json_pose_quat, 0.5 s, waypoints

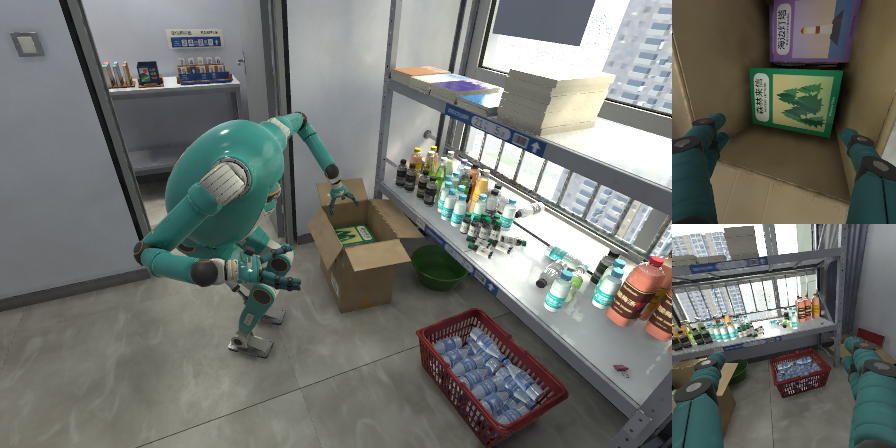R 331 -386 790, 91 41 -7, 40 -91 -8, 126, tips 0 -75 146, 12 74 147, -12 74 147. L 345 501 471, 27 16 -95, -85 -43 -31, 126, tips 0 72 145, 12 -71 147, -12 -71 146. Base. Camera 589 -1158 1459, -14 83 -54, 98 18 2
{"right": {"position": [0.331, -0.386, 0.790], "rotation": [0.172, -0.721, -0.123, -0.660], "gripper": 0.126, "thumb": [0.000, -0.075, 0.146], "index": [0.012, 0.074, 0.147], "middle": [-0.012, 0.074, 0.147]}, "left": {"position": [0.345, 0.501, 0.471], "rotation": [0.141, -0.842, 0.515, -0.075], "gripper": 0.126, "thumb": [0.000, 0.072, 0.145], "index": [0.012, -0.071, 0.147], "middle": [-0.012, -0.071, 0.146]}, "base": [0.000, 0.000, 0.000]}

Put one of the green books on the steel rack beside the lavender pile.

{"left": {"position": [0.328, 0.504, 0.282], "rotation": [0.111, -0.848, 0.515, -0.058], "thumb": [0.000, 0.073, 0.145], "index": [0.012, -0.071, 0.146], "middle": [-0.012, -0.071, 0.147]}}
